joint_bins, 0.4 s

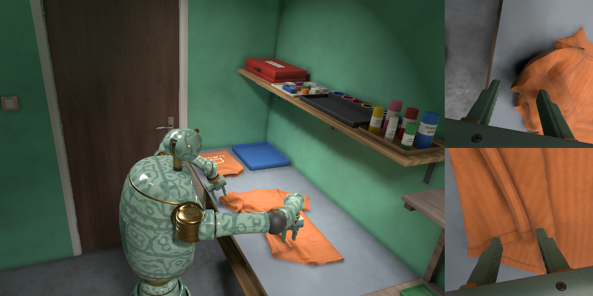R joints 100 16 -107 64 -110 89 -69, 603 -115 60, 0 -1 -100, 100 1 0, 46. L joints 67 79 -76 134 78 -83 -6, 415 329 56, 34 1 -94, 94 1 34, 50. Torso joints 270. Base. Camera -181 -1191 1107, 33 85 -42, 94 -34 5

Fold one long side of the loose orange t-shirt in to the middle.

119 124 127 115 128 121 124 100 122 123 125 120 118 135 126 116 128 128 128 128
